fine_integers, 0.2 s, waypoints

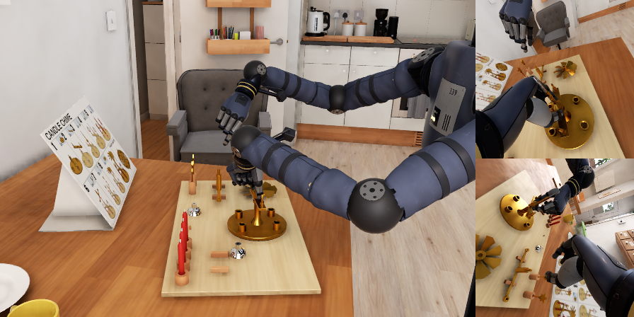R 626 -236 186, 43 3 -90, 9 99 8, 19, tips 15 23 124, 16 70 125, 7 43 75, -10 40 66, -21 39 59. L 544 -37 110, -24 -14 -96, -31 95 -6, 9, tips 16 -30 124, 15 -63 125, 7 -44 63, -10 -41 57, -22 -41 51. Base. Camera 581 1019 592, 1 -94 -35, -100 -1 1
62599,-23616,18591,1425,26947,759,1852,1514,2331,12425,1554,7044,12515,651,4321,7472,-962,4020,6558,-2086,3905,5921,54367,-3738,10994,4473,-28398,1513,871,1580,-2999,12400,1542,-6317,12518,685,-4424,6345,-968,-4086,5674,-2163,-4101,5119,0,0,0

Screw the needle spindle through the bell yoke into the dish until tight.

62640,-23617,18563,1422,26955,769,1866,1525,2300,12431,1547,7054,12513,648,4321,7481,-967,4027,6548,-2061,3905,5908,54419,-3792,10980,-1031,-28542,841,0,1486,-4091,12102,1739,-5028,12124,684,-4524,6229,-977,-4101,5662,-2131,-4110,5084,6,2,2
